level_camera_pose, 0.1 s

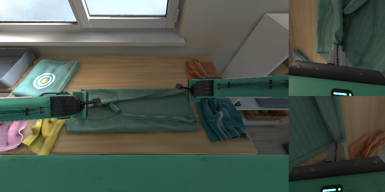R 251 569 435, 0 83 56, 1 -56 83, 4. L -275 531 331, 0 83 56, 0 56 -83, 3. Base. Head 0 54. Camera 1358, 0 81 58, 100 0 0
R563642359500583556501444583004 L431633333500583556500556417003 B500500500 E500500

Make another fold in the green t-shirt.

R563644358500581559501441581006 L431638330500580560500560420000
